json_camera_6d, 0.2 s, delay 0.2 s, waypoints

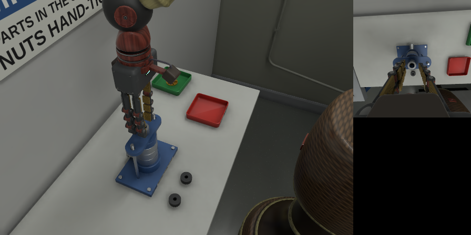R -80 8 649, 0 69 73, 42 -66 63, 40. Camera 670, 0 -68 -73
{"arm": {"position": [-0.080, 0.008, 0.649], "rotation": [-0.908, -0.306, 0.285, 0.418, -0.658, 0.626], "gripper": 0.040}}

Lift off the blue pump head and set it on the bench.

{"arm": {"position": [-0.080, 0.020, 0.662], "rotation": [-0.909, -0.312, 0.277, 0.417, -0.658, 0.627], "gripper": 0.040}}
